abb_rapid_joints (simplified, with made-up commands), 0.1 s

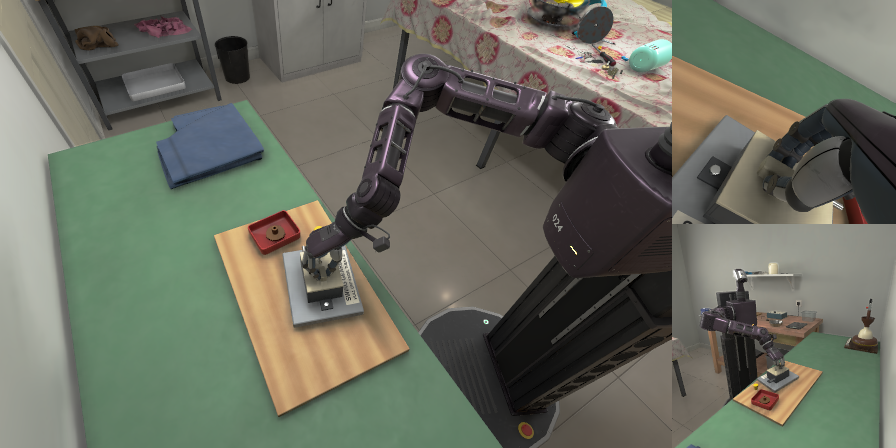R joints 99 31 -113 103 -129 52 -91, 562 -32 92, 4 16 -99, 100 7 5, 7, tips 13 29 104, 20 49 105, 6 50 104, -8 36 47, -18 35 43. Torso joints 645. Camera 588 368 738, -8 -63 -77, -100 9 3
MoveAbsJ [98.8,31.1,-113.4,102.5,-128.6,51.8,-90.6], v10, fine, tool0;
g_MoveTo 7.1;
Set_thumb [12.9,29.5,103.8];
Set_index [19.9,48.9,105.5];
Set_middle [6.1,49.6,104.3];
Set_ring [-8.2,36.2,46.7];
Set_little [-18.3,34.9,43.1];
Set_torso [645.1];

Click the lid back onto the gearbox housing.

MoveAbsJ [99.2,31.0,-113.3,102.6,-127.6,52.1,-91.0], v20, fine, tool0;
g_MoveTo 0.0;
Set_thumb [15.0,49.2,95.9];
Set_index [17.6,37.0,101.5];
Set_middle [4.9,39.5,100.1];
Set_ring [-8.3,35.5,47.2];
Set_little [-17.8,34.1,43.7];
